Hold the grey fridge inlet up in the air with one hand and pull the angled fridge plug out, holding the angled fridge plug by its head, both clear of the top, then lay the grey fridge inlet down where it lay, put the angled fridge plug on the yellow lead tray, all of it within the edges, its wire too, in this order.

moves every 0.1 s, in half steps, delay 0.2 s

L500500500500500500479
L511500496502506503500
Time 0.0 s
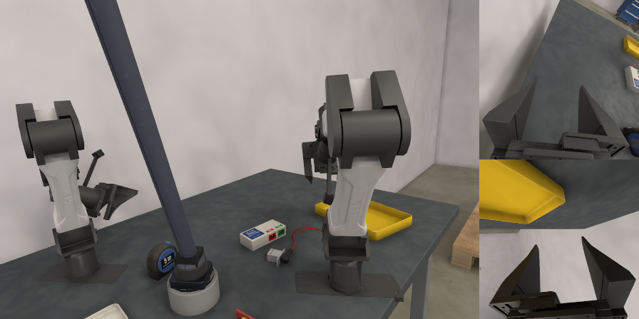C514 R558573449509562578400507506075 L410574457563555555571486432075

L531498489508516509500
L551498480513530518500
L563498470520544526500
L573500462527556530500
L576496460535566535500
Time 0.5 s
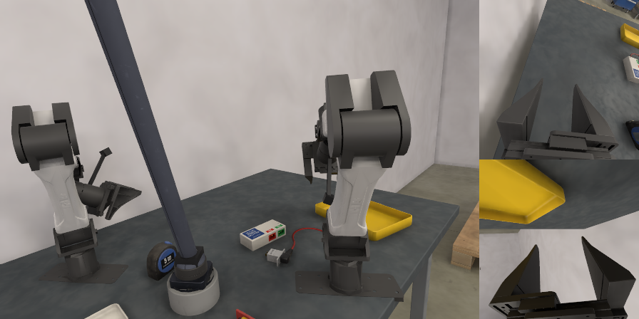C514 R558573449509562578400507506075 L417574454566557549562496421054

L576496460539570535500
L575496458541574534500
L573496458541574531500
L569496460545576529500
L567498461545576525500
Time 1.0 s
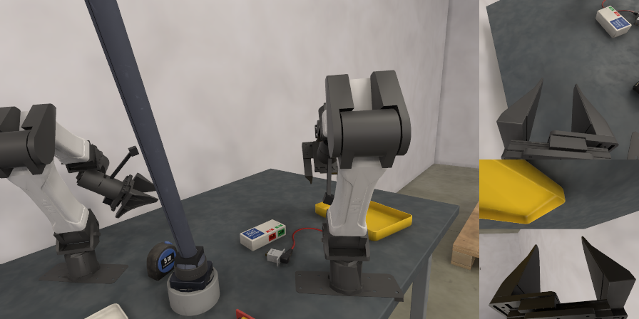C514 R558573449509562578400507506075 L436573444571565526504533406054

L565500460545576522500
L561498462544576520500
L559498463545576518500
L559498466545576513500
L555500463546578510500
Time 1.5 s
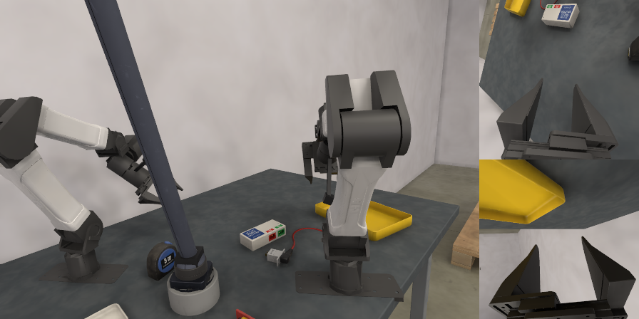C514 R558573449509562578400507506075 L452573433568573506442559444054

L553500464547578509500
L552502465546578508500
L553504464545580506500
L552504465543578503500
L550502464544580500500
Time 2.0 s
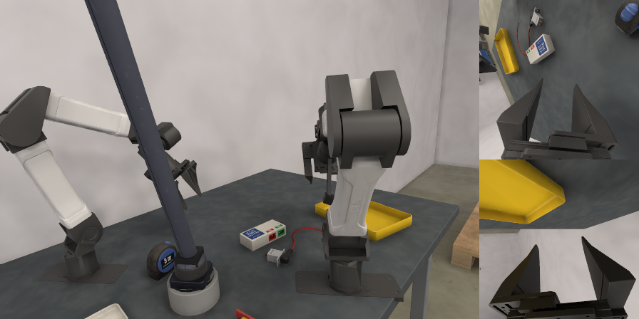C514 R558573449509562578400507506075 L465573424561579492423561517054

L549502465543580498500
L552504463543580498500
L552504463542578496500
L555506463543580494500
L559508463542582492500
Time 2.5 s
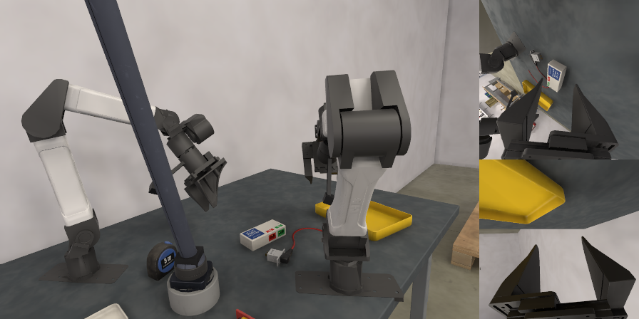C514 R558573449509562578400507506075 L477574416553583483458543580054

L571516459539580491500
L585528455536576490500
L590538456530564492500
L587544463524548493500
L571540470515532494500
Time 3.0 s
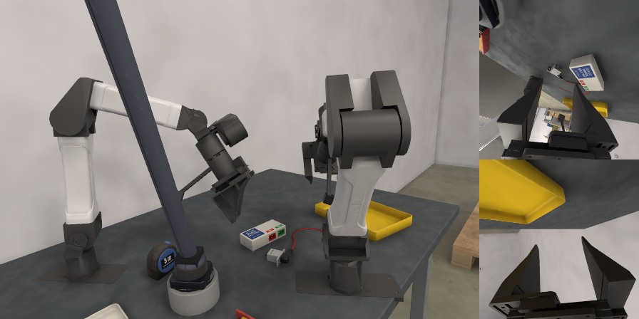C514 R558573449509562578400507506075 L495578406546586478523512597054

L554530478510522497500
L538520485506514499500
L527512491505510497500
L513508495
L508504498
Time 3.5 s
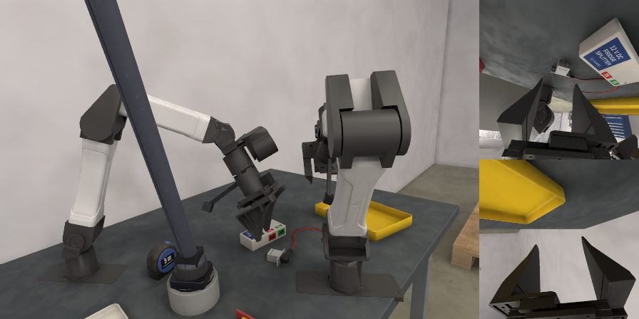C514 R558573449509562578400507506075 L509585400544587477544501590054

L506502499
hold
hold
L504504500503502501500
L505516501504506500500
L508532502506510499500
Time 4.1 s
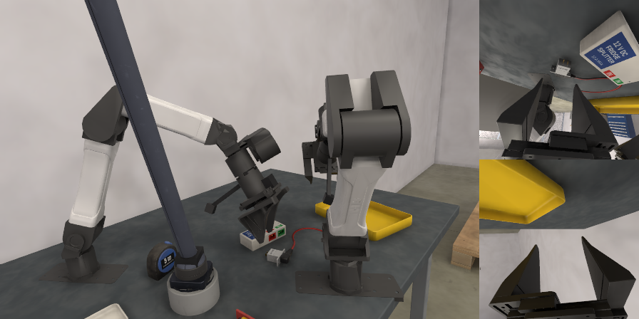C514 R558573449509562578400507506075 L510586400545586477545501589054

L510546501506510499500
L509552499504506500500
L507548496
L504538495501502502496
L505526497
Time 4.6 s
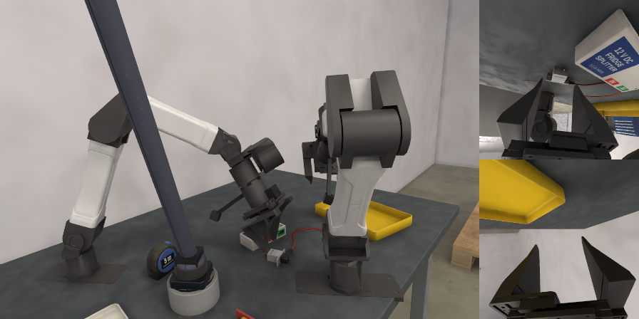C514 R558573449509562578400507506075 L512593400544587478550497586054

L502516499
L499510498
hold
hold
L500506500501500502460
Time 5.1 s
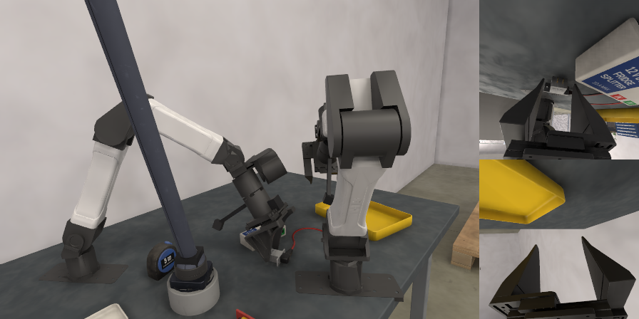C514 R558573449509562578400507506075 L513598399544587477551497586050

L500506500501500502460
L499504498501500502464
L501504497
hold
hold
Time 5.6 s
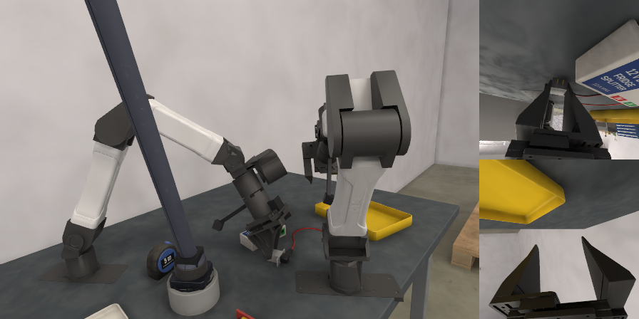C514 R558573449509562578400507506075 L513598399543587478551497586025

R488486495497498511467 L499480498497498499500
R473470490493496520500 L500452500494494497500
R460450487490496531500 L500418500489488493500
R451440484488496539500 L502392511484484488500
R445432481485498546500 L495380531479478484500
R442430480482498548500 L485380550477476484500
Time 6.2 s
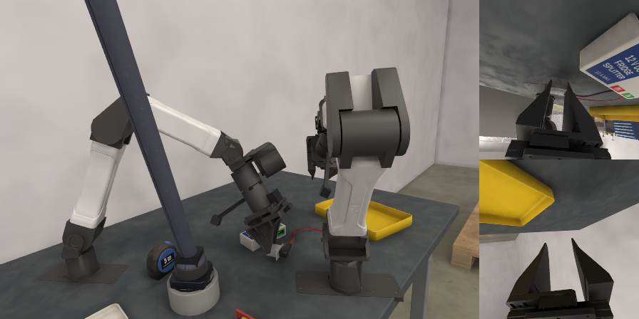C514 R553568448500566575400495504042 L512592399545586476547500588025

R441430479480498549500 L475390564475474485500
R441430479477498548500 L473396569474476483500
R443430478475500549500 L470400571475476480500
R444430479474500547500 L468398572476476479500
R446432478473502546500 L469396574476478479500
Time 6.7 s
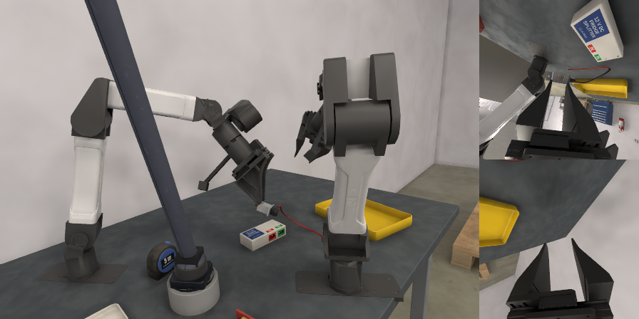C514 R539551443471571565410457506042 L508566412560575471529514595025

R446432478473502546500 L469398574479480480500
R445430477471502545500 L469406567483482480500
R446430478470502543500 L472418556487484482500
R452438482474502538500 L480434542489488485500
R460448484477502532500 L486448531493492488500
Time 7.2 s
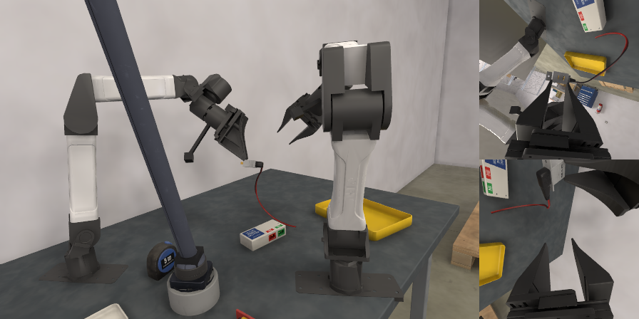C514 R525534437444566549433428520042 L500543430576559471514528595025

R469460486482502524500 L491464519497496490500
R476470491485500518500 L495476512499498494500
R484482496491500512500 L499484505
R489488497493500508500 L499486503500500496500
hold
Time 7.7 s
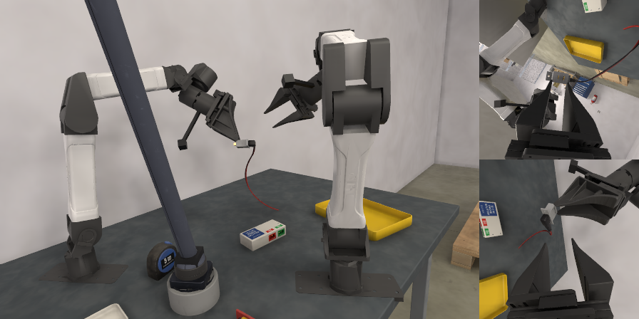C514 R516522434429558539453419535042 L497534437582551474510533594025

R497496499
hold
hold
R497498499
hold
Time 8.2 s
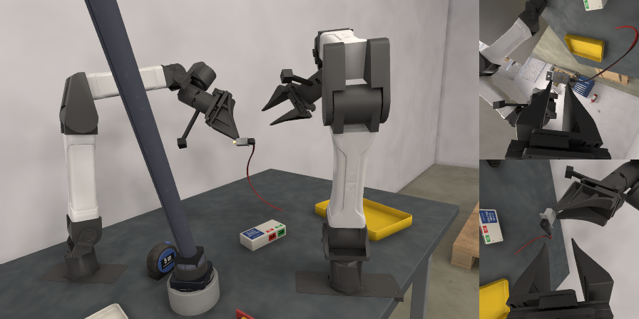C514 R515521434427557538456419538042 L497533438582551474510533594025

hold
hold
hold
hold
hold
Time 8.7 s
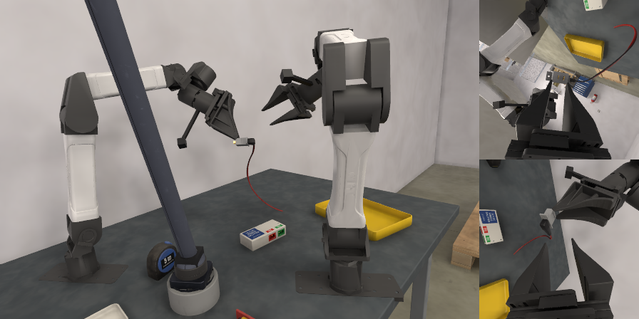C514 R515521434427557537456419538042 L497533438582551474510533594025

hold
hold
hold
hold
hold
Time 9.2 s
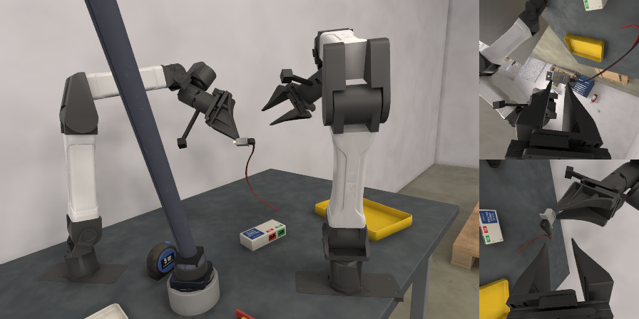C514 R515521434427557537456419538042 L497533438582551474510533594025

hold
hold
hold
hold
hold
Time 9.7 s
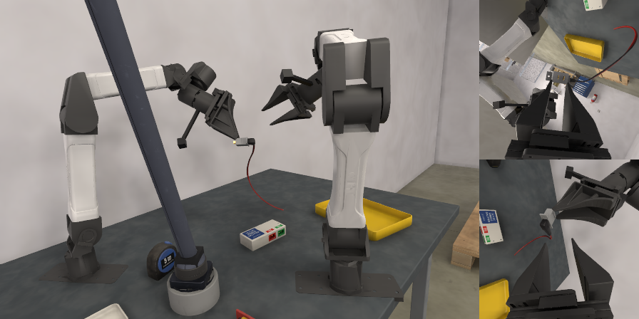C514 R515521434427557537456419538042 L497533438582551474510533594025

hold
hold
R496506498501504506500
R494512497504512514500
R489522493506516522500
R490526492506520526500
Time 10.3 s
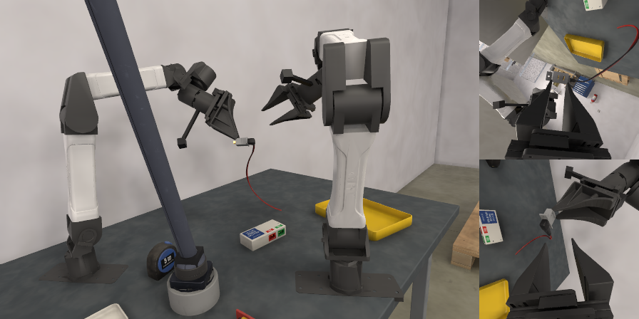C514 R515521434427556539457418538042 L497533438582551474510533594025

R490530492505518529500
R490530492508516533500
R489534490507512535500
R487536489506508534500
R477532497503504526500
